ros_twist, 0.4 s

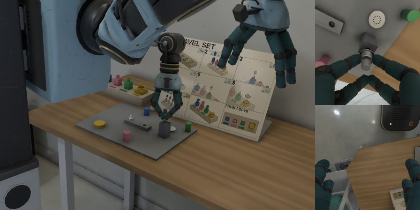R 260 -398 1137, 0 0 -100, 0 100 0, 112, tips 19 -66 131, 19 66 131, -19 66 131, -19 -66 131. L 404 -29 856, -15 -12 -98, 63 -78 0, 13, tips 19 13 130, 19 -16 130, -19 -4 129, -19 7 129. Base. Camera -348 -750 1350, 64 65 -41, 73 -68 6

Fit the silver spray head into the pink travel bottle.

right_twist: {linear: {x: 0.000, y: 0.000, z: 0.000}, angular: {x: 0.00, y: 0.00, z: 0.00}}
right_gripper: {position: 0.112}
right_thumb: {thumb_x: 0.000, thumb_y: 0.000, thumb_z: 0.000}
right_index: {index_x: 0.000, index_y: 0.000, index_z: 0.000}
right_middle: {middle_x: 0.000, middle_y: 0.000, middle_z: 0.000}
right_ring: {ring_x: 0.000, ring_y: 0.000, ring_z: 0.000}
left_twist: {linear: {x: 0.000, y: -0.001, z: 0.072}, angular: {x: 0.00, y: 0.00, z: 0.00}}
left_gripper: {position: 0.000}
left_thumb: {thumb_x: 0.000, thumb_y: 0.000, thumb_z: 0.000}
left_index: {index_x: 0.000, index_y: 0.003, index_z: -0.002}
left_middle: {middle_x: 0.000, middle_y: 0.000, middle_z: 0.000}
left_ring: {ring_x: 0.000, ring_y: 0.000, ring_z: 0.000}
cmd_vel: {linear: {x: 0.000, y: 0.000}, angular: {z: 0.000}}
